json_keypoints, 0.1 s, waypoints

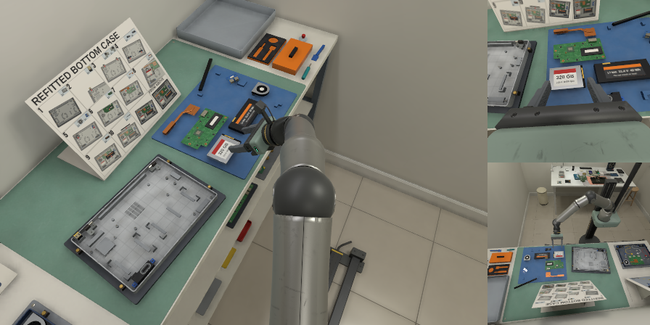R 446 -590 86, 77 -1 -64, -2 -100 0, 72. Base. Camera 136 -14 891, 26 -51 -82, -88 -47 1
{"arm": {"points": [354.0, -589.1, 163.4, 446.7, -544.1, 86.5, 445.3, -636.0, 86.1]}, "base": [0.0, 0.0, 0.000]}

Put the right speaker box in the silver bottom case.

{"arm": {"points": [347.1, -672.9, 140.6, 440.6, -631.2, 63.0, 436.4, -722.9, 62.9]}, "base": [0.0, 0.4, 0.000]}
